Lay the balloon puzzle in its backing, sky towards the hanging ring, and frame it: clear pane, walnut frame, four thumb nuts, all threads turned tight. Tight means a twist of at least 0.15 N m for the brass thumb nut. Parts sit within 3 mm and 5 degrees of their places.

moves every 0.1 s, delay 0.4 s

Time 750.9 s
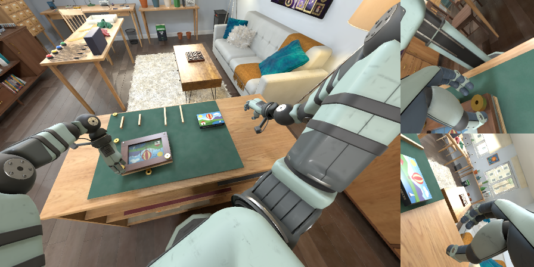C552 R559608366506591540454467582039t513513605i520565605m505565606r492534555e568511300 L417630308500600499427500568040t513487604i520434605m505435606r492466556e417552267 E466552

L500499499500448500500
L500499499501448500500e487480469
L500500500501447500500
L500500500500447500500
L500500500500447501500
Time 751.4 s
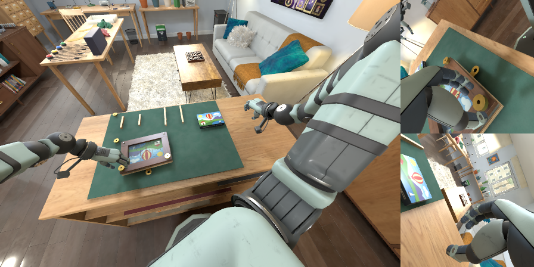C552 R559608367506591540454467582039t513513605i520565605m505565606r492534555e568511300 L417629309500600499403500476040t513487604i520434605m505435606r492466556e405540252 E466552

L500499500500447501500
L499499500501447501500
L499499500501449501500e525488517
L499498500501451500500e530492524
L500498500500451500500
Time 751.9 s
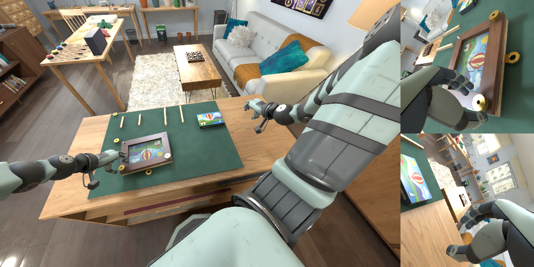C552 R559608367506591540454467582039t513513605i520565605m505565606r492534555e568511300 L417630309500600499468499405040t513487604i520434605m505435606r492466556e402530239 E466552

L500499500500451500500
L500499500500450501500
L499500499500448501500e532516532
L499500498501446500500
L498500497501445500500
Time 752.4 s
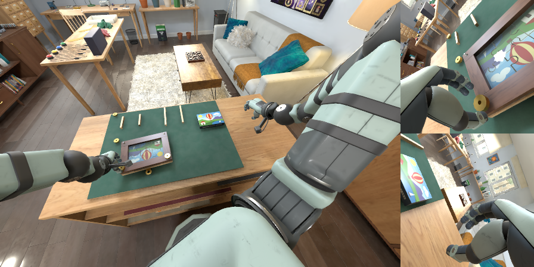C552 R559608367506591540454467582039t513513605i520565605m505565606r492534555e568511300 L417629309501600499557499418040t513487604i520434605m505435606r492466556e417523249 E466552

L499499498500446500500
L501499498500447500500
L501500498500461500500
L501500498500483500500
hold
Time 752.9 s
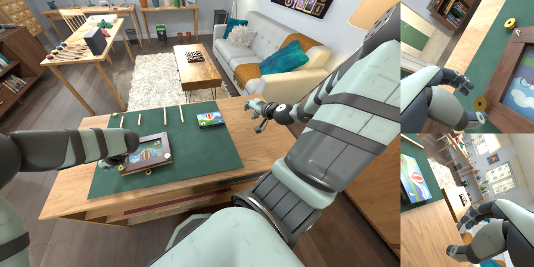C552 R559608366506591540454467582039t513513605i520565605m505565606r492534555e567511300 L416629309500600500600500502040t513487604i520434605m505435606r492466556e434531265 E466552

L499499498500500500500
hold
L500500499
L500503499
L500506499m500501500
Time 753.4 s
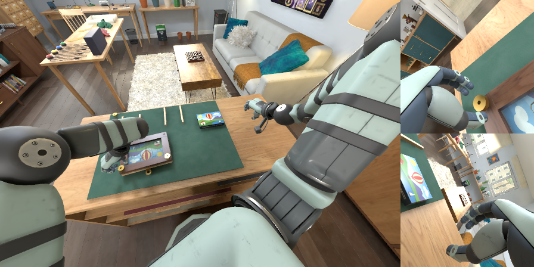C552 R559608366506591540454467582039t513513605i520565605m505565606r492534555e567511299 L416629308500600500589500546040t513487604i520434605m505435606r492466556e439540271 E466552

L499508499t500496500i500504500m500504500
L499509499t500495500i500505500m500506500
L500507500t500495500
L500503499t500496500i500504500m500506500
Lt500496500i500504500m500506500
